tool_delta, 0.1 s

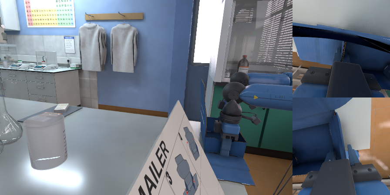R 368 332 750, -21 98 2, 23 3 97, 40. L 300 353 560, -1 100 -1, 25 1 97, 7. Base. Camera 1167, 1 26 96, 100 -3 0

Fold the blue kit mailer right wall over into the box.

R500501508487497497499 L499498512502500500494 B500500500
